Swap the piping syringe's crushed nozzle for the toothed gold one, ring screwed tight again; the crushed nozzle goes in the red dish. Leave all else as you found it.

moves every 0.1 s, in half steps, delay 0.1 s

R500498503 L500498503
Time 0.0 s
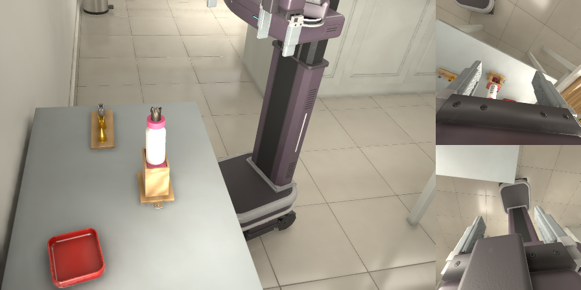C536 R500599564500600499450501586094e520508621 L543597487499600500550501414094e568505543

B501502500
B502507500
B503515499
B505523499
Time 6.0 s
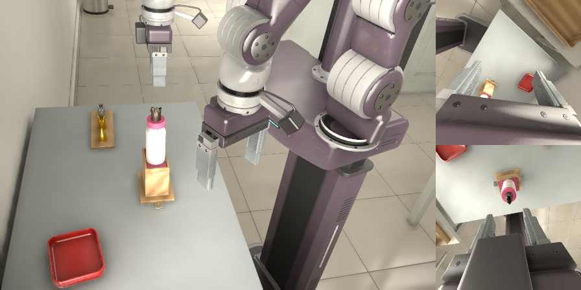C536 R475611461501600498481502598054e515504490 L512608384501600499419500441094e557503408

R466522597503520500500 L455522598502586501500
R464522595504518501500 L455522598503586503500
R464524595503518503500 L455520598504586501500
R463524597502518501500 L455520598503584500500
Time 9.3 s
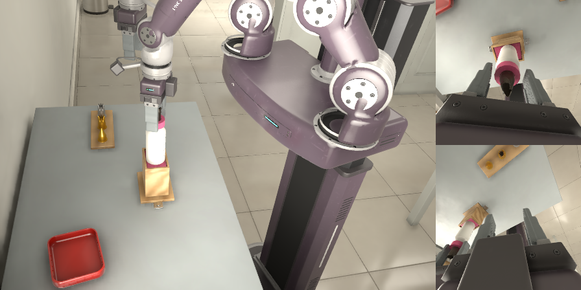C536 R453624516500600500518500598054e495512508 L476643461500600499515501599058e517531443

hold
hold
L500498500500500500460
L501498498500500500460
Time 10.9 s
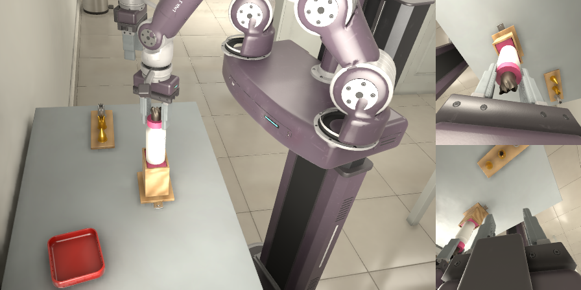C536 R453624516500600500518500598054e495512508 L476643461500600500401500515042e517532442

L503498500499392502500
L503498500502392501500
L503498497502392501500
L501498498499392502500
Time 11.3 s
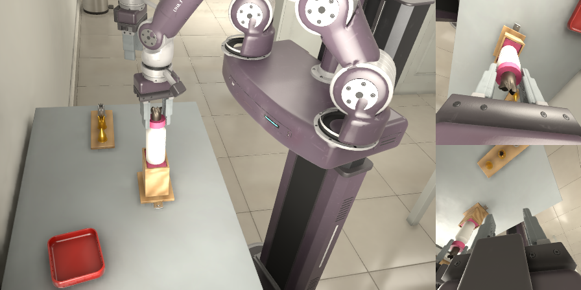C536 R453624515500600500518500598054e495512508 L476643461500600500422500438042e517532442

L503498500499390502500
L503498500499390502500
L501498498500392503500
L501498498499392502500
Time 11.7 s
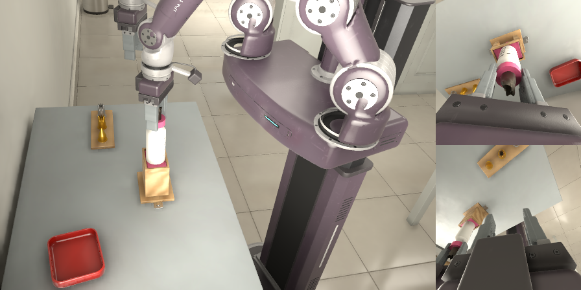C536 R453624516500600500518500598054e495512508 L476642461500600500483500402042e517532442

L501498498499392502500
Re500502500 L503498497499392502500e495494503
L504498498499390502500
L504498498499390502500
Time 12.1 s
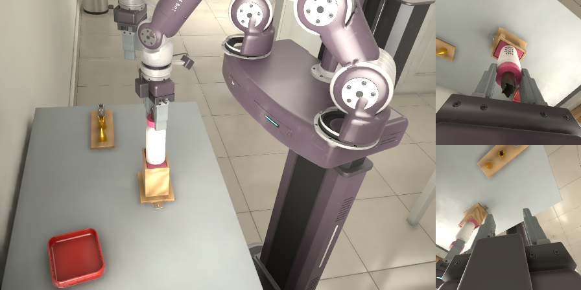C536 R453624516500600500518500598054e495512508 L476642461501600500560500420042e517531442

L503498497499392502500
L503498497499392502500
L503498500499392502500
L503498500500392500500
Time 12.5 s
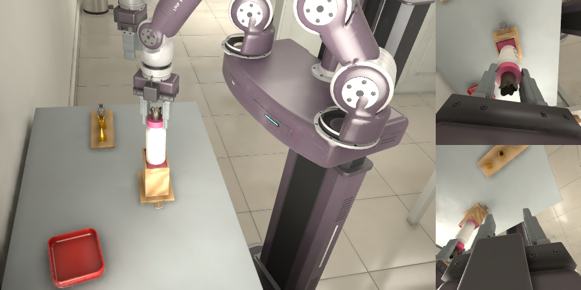C536 R453624515500600500518500598054e495512508 L476642461500600500600500500042e517531443

L503498500500392500500
L503498500500390500500
L503498500500398500500
L503498500500436500500
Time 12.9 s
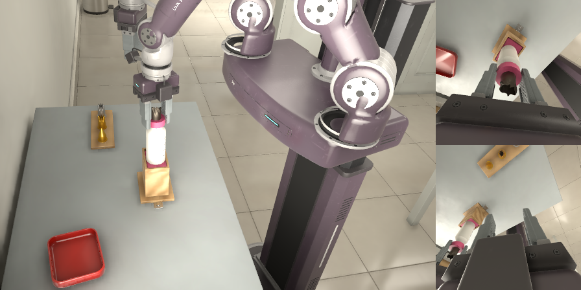C536 R453624515500600500518500598054e495512508 L476642461500600500576500565042e517531443

hold
hold
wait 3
L506498500
hold
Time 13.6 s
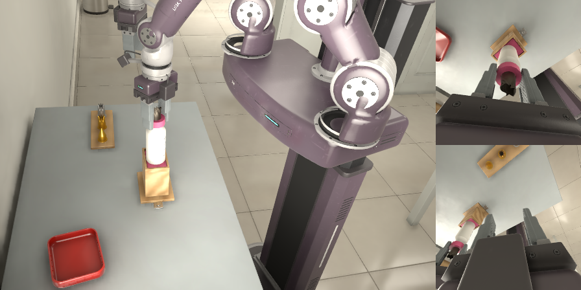C536 R453624515500600500518500598054e495512508 L476642461500600500562500578042e517531443

L504498498500500500500
hold
hold
L503498500500500500513
hold
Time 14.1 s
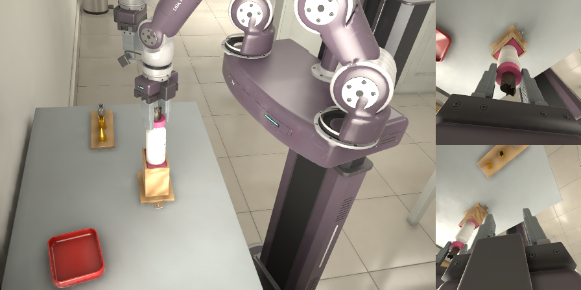C536 R453624515500600500518500598054e495512508 L476642461500600500562500578047e517531443

hold
hold
L503498500500524500500
L504498498500568500500
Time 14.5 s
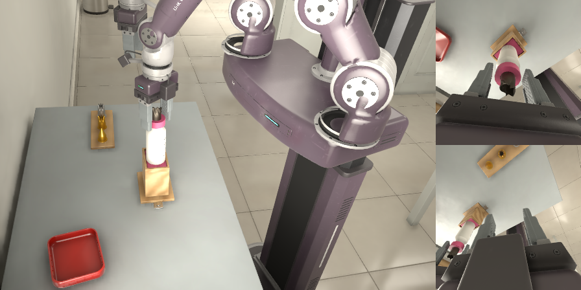C536 R453624515500600500518500598054e495512508 L476642461500600500564500577055e517531443

L504498498500598500500
L503498500501606498500
L503498500500608497500
L501500498500608500500
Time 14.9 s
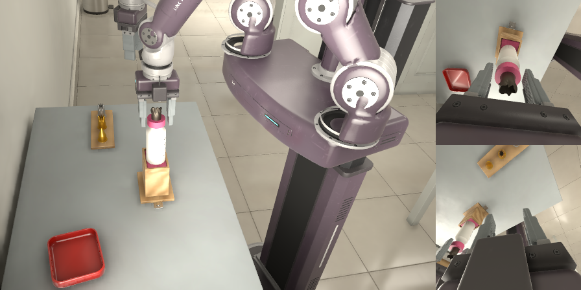C536 R453624515500600500518500598054e495512508 L476642461500600500599500516055e517531443

L503498500500608500500
L504498498500608500500
L504498498501608498500
L501498498500608497500
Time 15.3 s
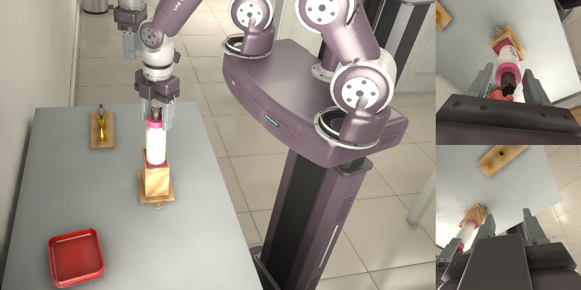C536 R453624515500600500518500598054e495512508 L476642461500600500579500439055e517531443

L501498498498608499500
L503498500500608500500
L503498500500608500500
L503498500500608500500
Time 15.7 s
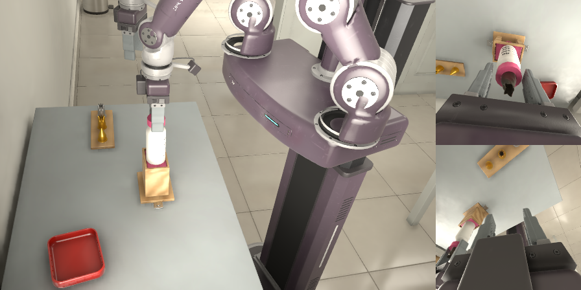C536 R453624515500600500518500598054e495512508 L476642461500600500509500400055e517531443

L503498500501608498500
L503498500501608498500
L501498498500608500500
L501498498500608500500
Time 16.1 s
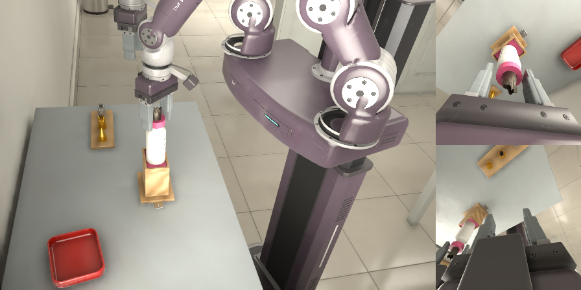C536 R453624515500600500518500598054e495512508 L476642461500600500426500433055e517531442

L504498498498608499500
L504498498498608499500
L503498500500606500500
L503498500500606500500
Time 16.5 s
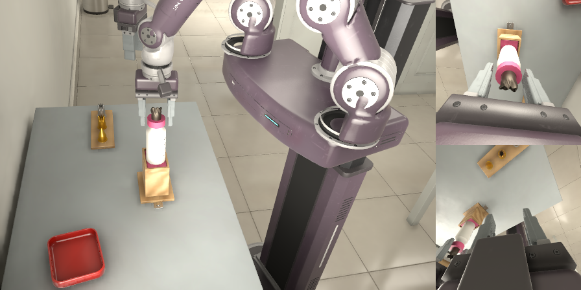C536 R453624515500600500518500598054e495512508 L476642461500600500400500508055e517531443

L504498498500584500500
L503498500500540500500
L501498498500510500500
hold
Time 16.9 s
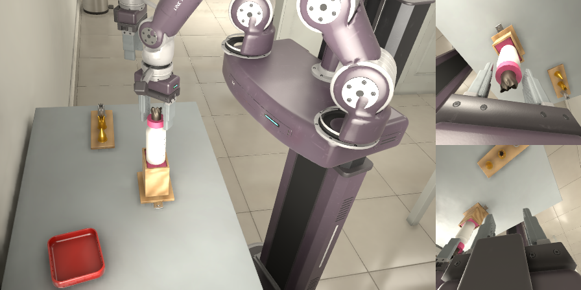C536 R453624515500600500518500598054e495512508 L476642461500600500411500545055e517531443

hold
L503498500500500500460
L503498500500500500460
L503498500502500501460
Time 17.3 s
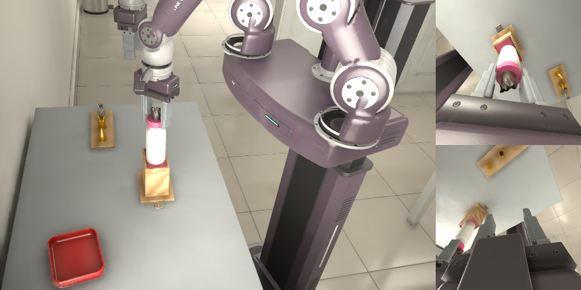C536 R453624515500600500518500598054e495512508 L476642461500600499411501545042e517531443

L503498500502500501490
L503498500500474500490
L503498500500432500490
L503498500500402500500
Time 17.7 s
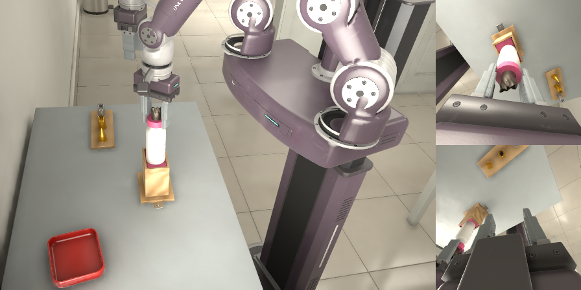C536 R453624515500600500518500598054e495512508 L476642461500600500405500531042e517531443

L503498500502392501500
L503498500500392503500
L501498498499392502500
L501498498500392500500
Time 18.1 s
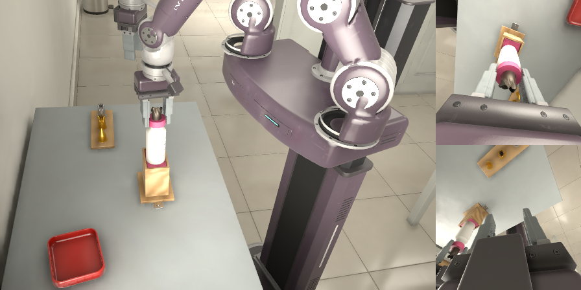C536 R453624515500600500518500598054e495512508 L476642461500600500412500453042e517531442

L503498497500392500500
L503498497499392502500
L503498497499392502500
L503498497499392502500
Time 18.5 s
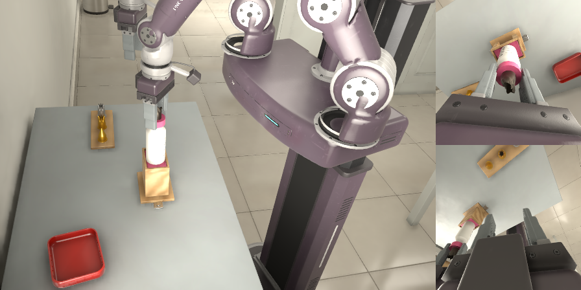C536 R453624516500600500518500598054e495512508 L476642461500600500474500403042e517531442

L503498497499392502500
L504498498499392502500
L504498498499392502500
L504498498497392500500
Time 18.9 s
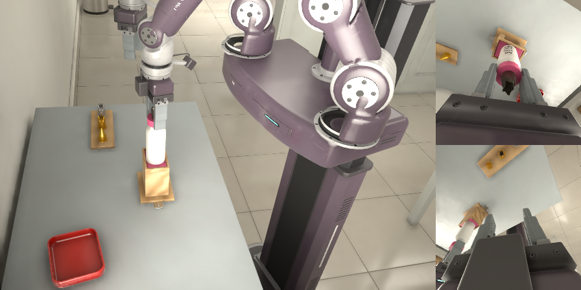C536 R453624515500600500518500598054e495512508 L476641461500600501561501421042e518531442

L504498498498392499500
L504498498500392500500
L504498498500392500500
L504498498500392500500
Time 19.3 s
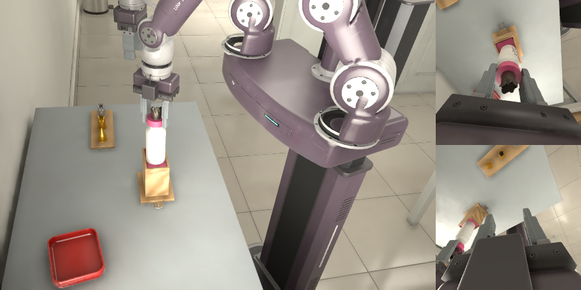C536 R453624515500600500518500598054e495512508 L476641461500600500598500480042e518531442

L504498498500392500500
L506498500500392500500
L506498500500392500500
L504498498498416499500
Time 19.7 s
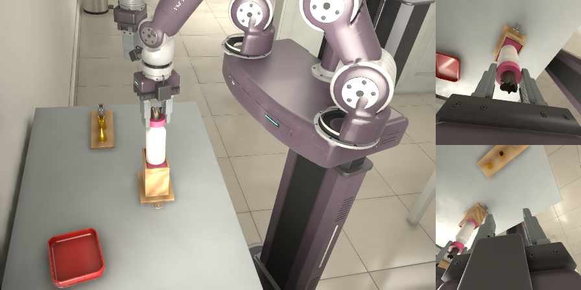C536 R453624515500600500518500598054e495512508 L476641461500600500581500558042e518531442

L504498498498460499500
hold
hold
L503498500500500500513
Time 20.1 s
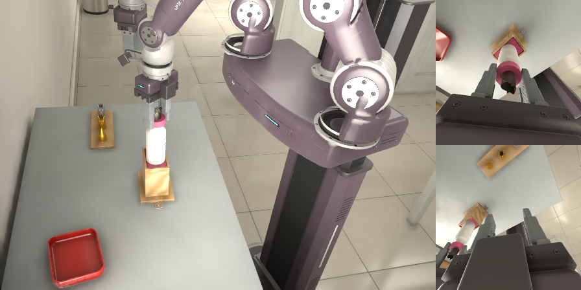C536 R453624515500600500518500598054e495512508 L476641461500600500562500578042e518531442

hold
hold
hold
L503498500500508500500
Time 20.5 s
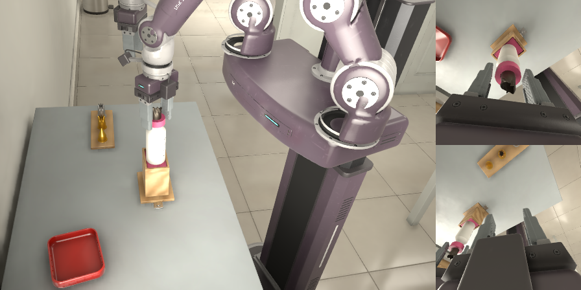C536 R453624515500600500518500598054e495512508 L476641461500600500562500578055e518531442

L503498500500546500500
L501498498500586500500
L501498498500604500500
L503498500500608500500
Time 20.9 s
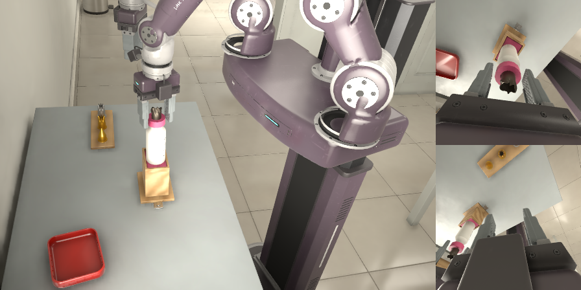C536 R453624515500600500518500598054e495512508 L476641461500600500593500536055e518531442

L503498500501608498500
L503498500500608497500
L501498498500608500500
L501498498500608500500
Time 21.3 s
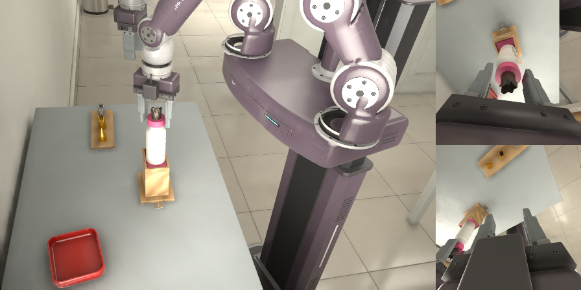C536 R453624515500600500518500598054e495512508 L476641461500600500594500465055e518531442

L504498498500608500500
L503498500501608498500
L503498500500608497500
L503500500498608499500
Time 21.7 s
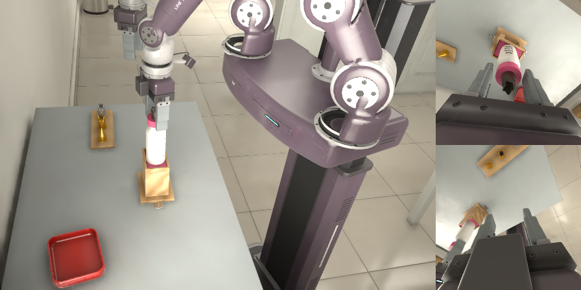C536 R453624515500600500518500598054e495512508 L476641461500600500539500408055e518531442

L503498500500608500500
L501498498500608500500
L501498498500606500500
L503498500501608498500
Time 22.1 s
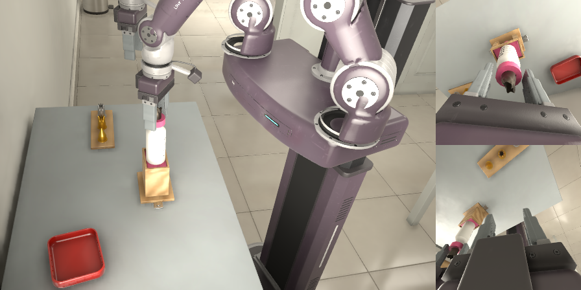C536 R453624515500600500518500598054e495512508 L476641461500600500450500413055e518531442

L504498498501608498500
L504498498500608500500
L503498500500608500500
L503500500500608500500
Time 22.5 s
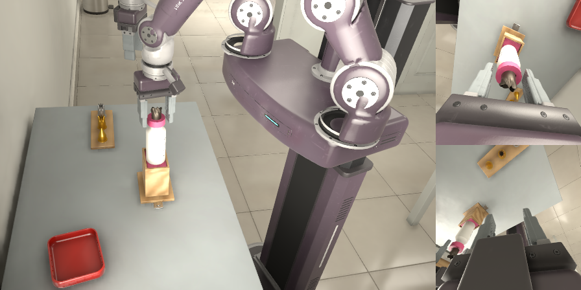C536 R453624515500600500518500598054e495512508 L476641461500600500405500468055e518531442

L501500498500608500500
L501498498500600500500
L503498500500562500500
L504498498500522500500
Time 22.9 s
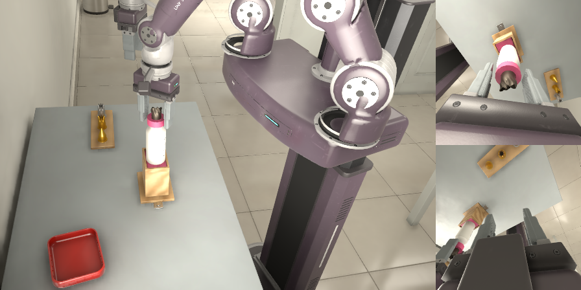C536 R453624515500600500518500598054e495512508 L476641461500600500410500543055e518531442

hold
hold
L503498500500498500460
L503498500500500500460
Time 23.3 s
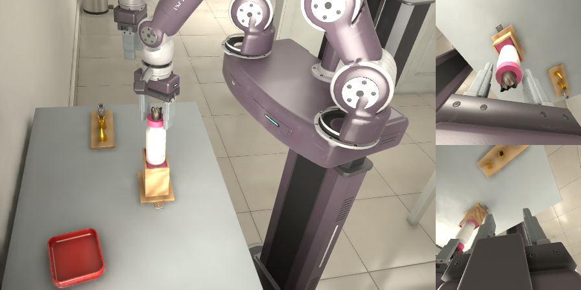C536 R453624515500600500518500598054e495512508 L476641461500600500410500544053e518531442

L503498500500500500460
L503498500500500500490
L503498500499492502490
L503498500499454502490
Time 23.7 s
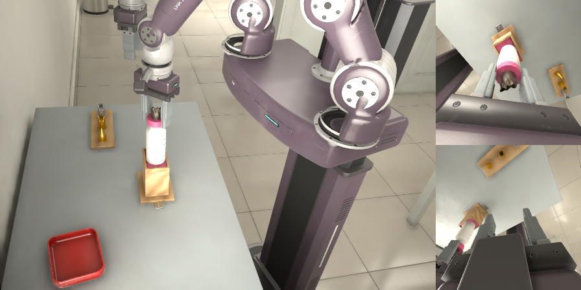C536 R453624515500600500518500598054e495512508 L476641461500600500410500544043e518531442

L501498498502414501500
L501498498502396501500
L503498500499392502500
L503498500499392502500
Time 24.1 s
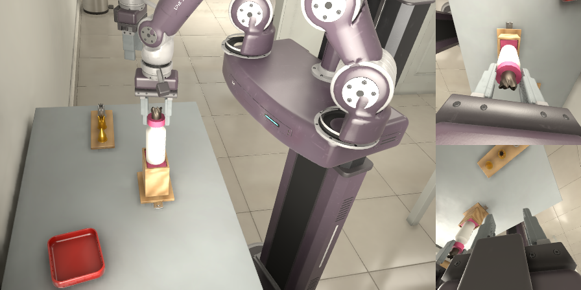C536 R453624515500600500518500598054e495512508 L476641461500600500402500482043e518531442

Re500502500 L504498498499392502500e495496503
L503498497500392500500
L501498498500392500500
L503498500499392502500
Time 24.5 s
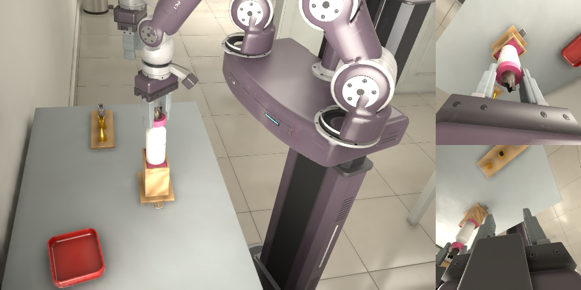C536 R453624516500600500518500598054e495512508 L476641461501600500455500411043e517531442

L504498498499392502500
L504498498499392502500
L504498498499392502500
L504498498499392502500
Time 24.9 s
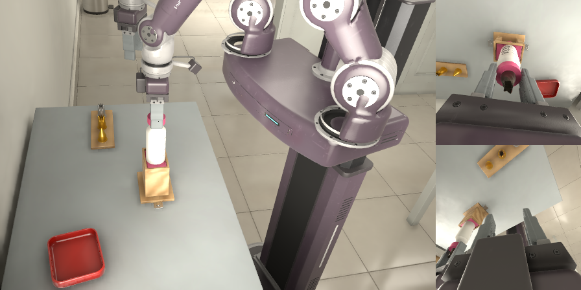C536 R453624516500600500518500598054e495512508 L476641461500600500525500403043e518531442

L503500497500392500500
L503500497498392499500
L504498498498392499500
L504498498497392500500
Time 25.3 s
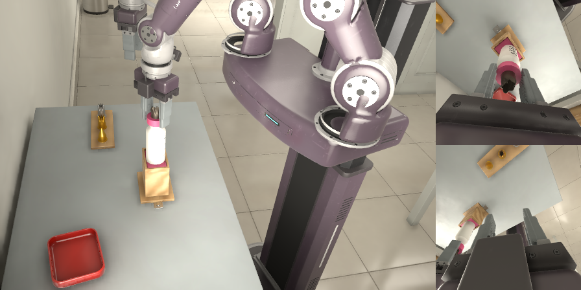C536 R453624515500600500518500598054e495512508 L476641461500600500588500452043e518531442

L504498498499392502500
L504498498500392500500
L504498498500392500500
L504498498500392500500
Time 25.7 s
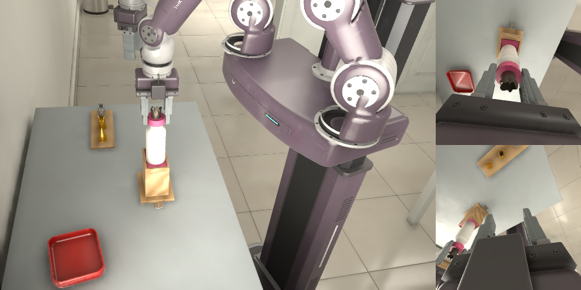C536 R453624515500600500518500598054e495512508 L476641461500600500591500541043e518531442

L503498500500400500500
L503498500500438500500
L503498500500478500500
hold
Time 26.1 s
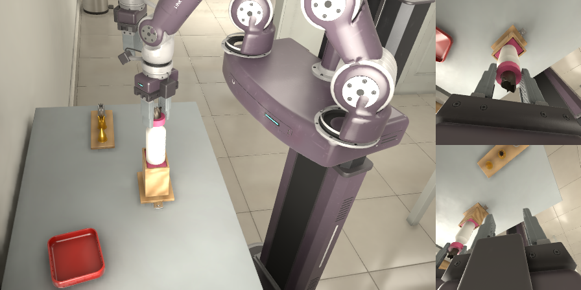C536 R453624515500600500518500598054e495512508 L476641461500600500562500578043e518531442

hold
L503498500500500500512
hold
hold
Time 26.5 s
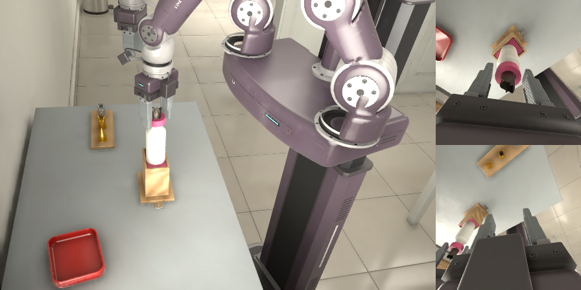C536 R453624515500600500518500598054e495512508 L476641461500600500562501578055e518531442

hold
L503498500500508500500
L503498500501546498500
L503500500501586498500
L503500497500604500500
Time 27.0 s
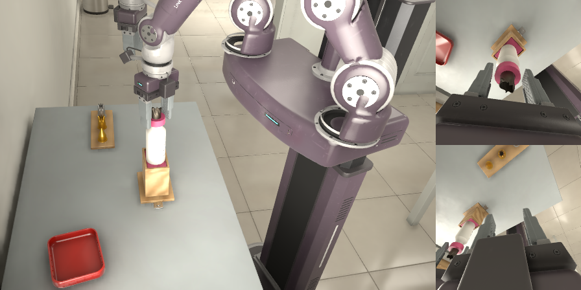C536 R453624515500600500518500598054e495512508 L476641461500600500573500568055e518531442

L504498498500608500500
L503498500500608500500
L503498500500608500500
L503498500498608499500
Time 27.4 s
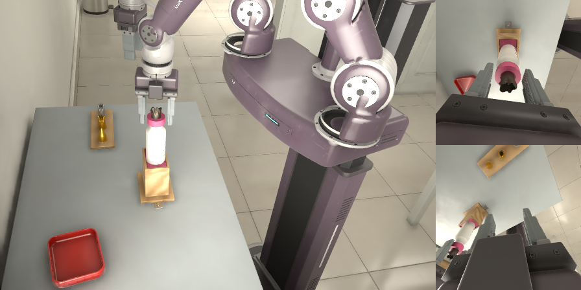C536 R453624515500600500518500598054e495512508 L476641461500600500600500495055e518531442

L504498498498608499500
L501498498501606498500
L501498498501608498500
L503500500500608500500
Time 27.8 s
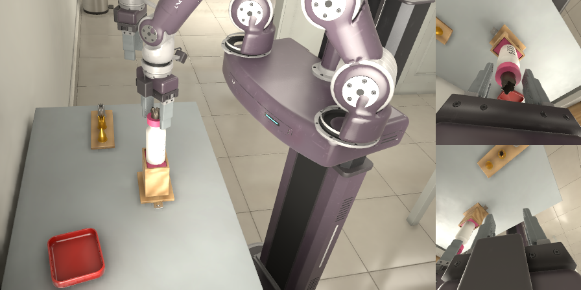C536 R453624516500600500518500598054e495512508 L476641461500600500557500418055e518531442

L503500500500608500500
L504498498498608499500
L504498498498608499500
L503498500501608498500
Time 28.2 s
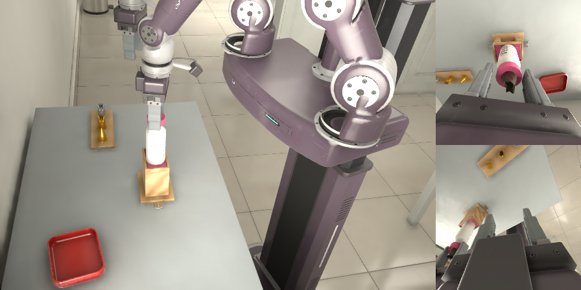C536 R453624515500600500518500598054e495512508 L476641461500600500489500401055e518531442

L501498498501608498500
L501498498500608500500
L503498500500608500500
L503498500500606500500
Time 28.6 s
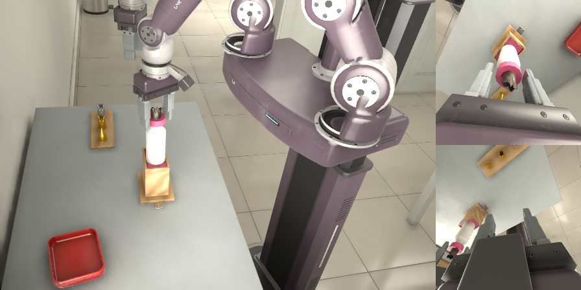C536 R453624515500600500518500598054e495512508 L476641461500600500414500449055e518531442

L503498500500606500500
L504498498500608500500
L504498498500602500500
L501498498500564500500
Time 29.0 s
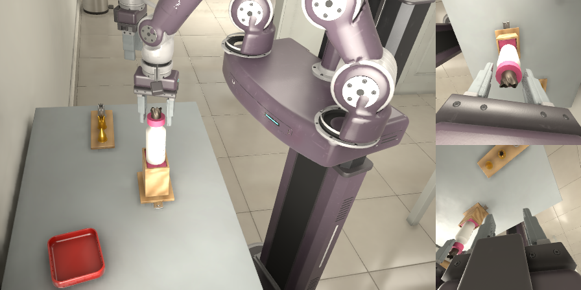C536 R453624515500600500518500598054e495512508 L476641461500600500402500517055e518531442

hold
hold
hold
L503498500500500500460
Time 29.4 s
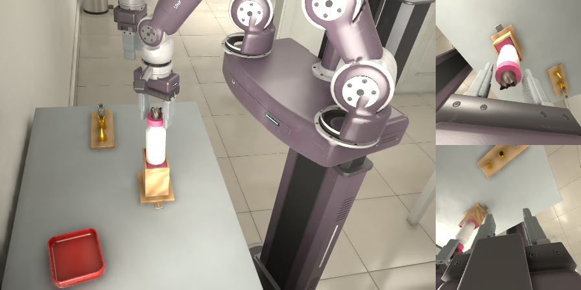C536 R453624515500600500518500598054e495512508 L476641461500600500410500544055e518531442

L503498500500500500460
L504500498500500500460
L504500498500500500490
L504500498500476500490
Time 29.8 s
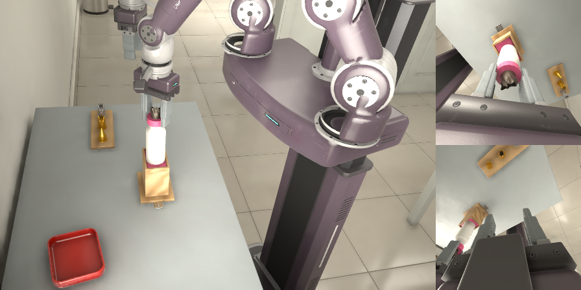C536 R453624516500600500518500598054e495512508 L476641461500600500410500544042e518531442

L503498500499432502490
L503498500499402502500
L503498500500392500500
L501500498500392500500
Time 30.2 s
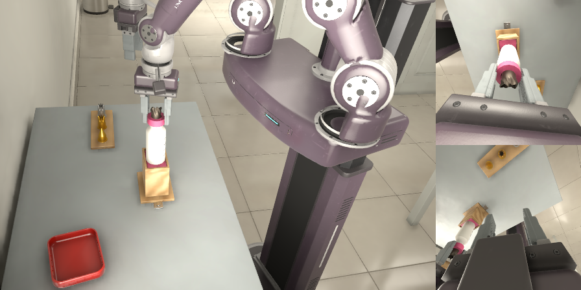C536 R453624515500600500518500598054e495512508 L476640461500600500400500492042e518531442

L503500497500392500500
L504500498499392502500
L504500498499392502500
L504500498499392502500
